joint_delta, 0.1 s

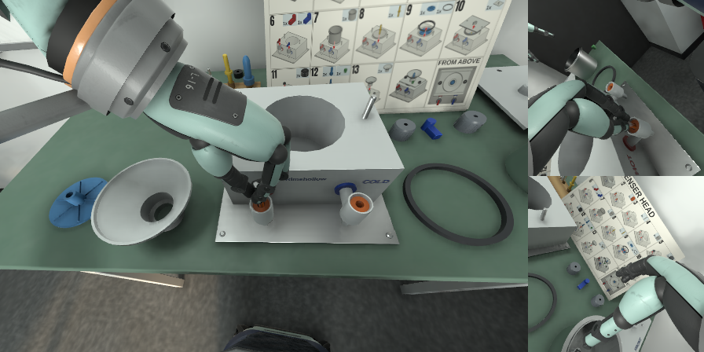R joints 145 103 -77 104 143 -102 46, 532 -309 220, 0 0 -100, 90 43 0, 81, tips 13 -10 103, 18 89 104, 3 90 105. L joints 123 72 -53 129 141 -80 30, 408 50 123, 1 1 -100, -10 99 1, 0, tips 13 -35 104, 20 -43 105, 5 -42 105. Torso joints 36. Base. Camera 317 14 285, 55 14 -83, 14 -99 -7

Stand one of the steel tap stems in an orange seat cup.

Rt500500500i500500500m500500500 L497499499502496502500500t500498499i499502499m500501500 B500500500
